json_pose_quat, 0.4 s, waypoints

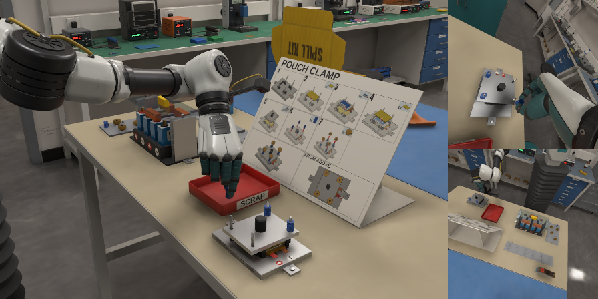R 240 -692 117, 0 0 -100, -74 -67 0, 3, tips 16 33 124, 16 57 126, 6 45 63, -10 43 56, -22 42 51. Base. Camera -400 -1069 514, 79 47 -40, 51 -86 -1
{"arm": {"position": [0.240, -0.692, 0.117], "rotation": [0.000, 0.914, -0.407, 0.002], "gripper": 0.003, "thumb": [0.016, 0.033, 0.124], "index": [0.016, 0.057, 0.126], "middle": [0.006, 0.045, 0.063], "ring": [-0.010, 0.043, 0.056], "little": [-0.022, 0.042, 0.051]}, "base": [0.000, 0.000, 0.000]}

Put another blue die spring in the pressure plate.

{"arm": {"position": [0.225, -0.707, 0.097], "rotation": [0.001, 0.894, -0.448, 0.000], "gripper": 0.000, "thumb": [0.016, 0.041, 0.122], "index": [0.017, 0.050, 0.123], "little": [-0.021, 0.041, 0.052]}}
